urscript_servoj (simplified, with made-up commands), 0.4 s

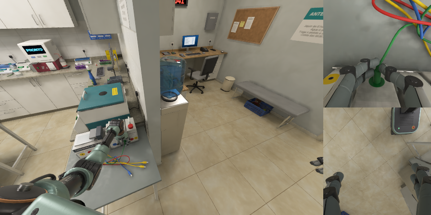R joints 16 93 108 -82 104 109, 396 -488 1302, 0 0 -100, 0 100 0, 126, tips 0 -75 146, 12 74 147, -12 74 147. L joints 22 23 61 22 -85 -65, 514 427 877, 0 -1 -100, -59 81 -1, 1, tips 0 11 144, 12 -3 146, -12 -11 146. Torso joints 883. Base. Head 15 40. Camera 136 21 1655, 74 20 -64, 26 -97 0
right: servoj([0.2736, 1.6252, 1.8891, -1.4310, 1.8133, 1.8989])
right: rq_move(0)
right: set_thumb([0.000, -0.075, 0.146])
right: set_index([0.012, 0.074, 0.147])
right: set_middle([-0.012, 0.074, 0.147])
left: servoj([0.3813, 0.3942, 1.0616, 0.3757, -1.4814, -1.1319])
left: rq_move(253)
left: set_thumb([0.000, 0.011, 0.144])
left: set_index([0.012, -0.003, 0.146])
left: set_middle([-0.012, -0.011, 0.146])
set_torso([0.883])
set_base([0.000, 0.000, 0.0000])
set_head([0.2630, 0.6969])

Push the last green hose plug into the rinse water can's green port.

right: servoj([0.2685, 1.6304, 1.8887, -1.4278, 1.8074, 1.8976])
left: servoj([0.3954, 0.3931, 1.0380, 0.3809, -1.4822, -1.1405])
left: rq_move(205)
left: set_thumb([0.000, 0.022, 0.146])
left: set_index([0.012, -0.022, 0.147])
left: set_middle([-0.012, -0.021, 0.147])
set_base([0.000, 0.000, 0.0004])
